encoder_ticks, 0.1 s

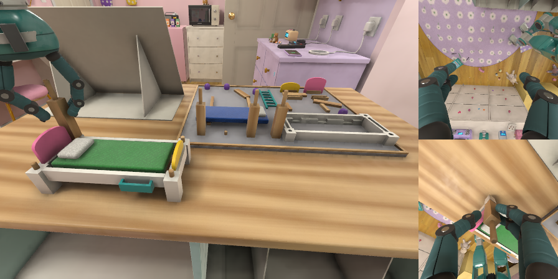R joints 94 31 -83 60 -86 80 -36, 577 -86 913, 2 -1 -100, -13 -99 1, 24, tips 0 -21 146, 12 21 147, -12 21 147. L joints 64 112 -39 124 -64 93 -104, 300 389 1097, 0 0 -100, -76 -65 0, 112, tips 0 66 145, 12 -64 147, -12 -64 147. Torso joints 484. Base. Head -46 35. Camera 170 -63 1057, 57 -59 -57, -72 -70 0
3114,2405,1101,2727,1071,2962,1640,24,0,-21,146,12,21,147,-12,21,147,2772,3317,1599,3454,1317,3105,866,112,0,66,145,12,-64,147,-12,-64,147,484,0,0,2048,1528,2447

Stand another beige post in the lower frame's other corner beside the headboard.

3114,2405,1102,2726,1071,2962,1640,30,0,-25,146,12,23,147,-12,23,146,2773,3317,1599,3454,1317,3105,866,113,0,66,145,12,-65,147,-12,-65,147,484,0,0,2048,1529,2447
